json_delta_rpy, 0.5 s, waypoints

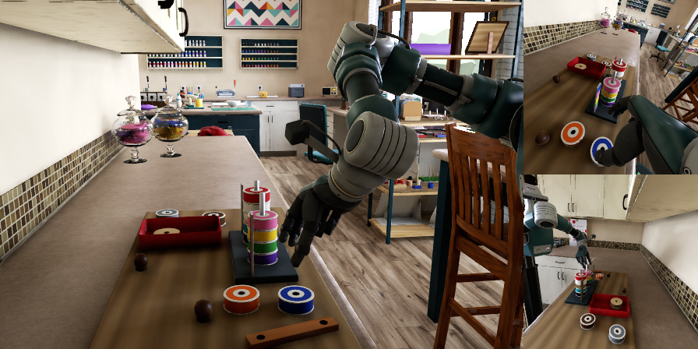R 465 94 105, 38 12 -92, 29 -96 0, 69, tips 15 5 124, 24 88 125, 6 89 125, -10 40 66, -21 40 59. Base. Camera 373 745 366, 21 -95 -22, -98 -21 0

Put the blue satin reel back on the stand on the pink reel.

{"arm": {"position": {"x": -10.0, "y": 16.0, "z": -36.2}, "rotation": {"roll": 0.1, "pitch": 0.0, "yaw": 0.2}, "grip": 0.73, "thumb": {"thumb_x": 0.1, "thumb_y": 0.1, "thumb_z": 0.0}, "index": {"index_x": 0.0, "index_y": 0.2, "index_z": 0.0}, "middle": {"middle_x": 0.0, "middle_y": 0.6, "middle_z": 0.0}, "ring": {"ring_x": 0.0, "ring_y": 0.0, "ring_z": 0.1}, "little": {"little_x": 0.4, "little_y": -0.7, "little_z": 0.5}}}
